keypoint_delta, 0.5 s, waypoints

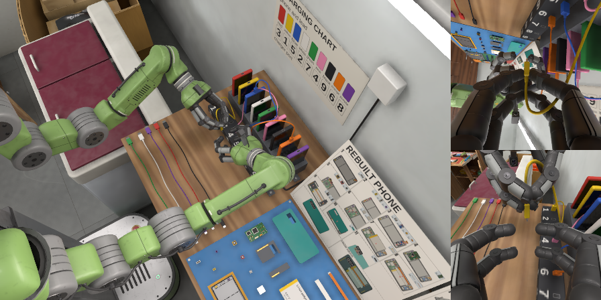R -12 1011 503, -53 53 67, 78 -1 62, 24, tips 18 -20 131, 18 20 131, -18 20 130, -18 -20 131. L -30 963 531, 65 46 -60, 66 5 75, 2, tips 18 10 147, 18 -9 147, -18 -4 147, -18 6 147. Base. Camera 1172, -1 91 42, 100 2 0

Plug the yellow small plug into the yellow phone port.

R500500500496500497504500503t500500500i500500500m500500500r500500500 L507485519516530582536530582t500477487i500533480m500534477r500467478 B500500500
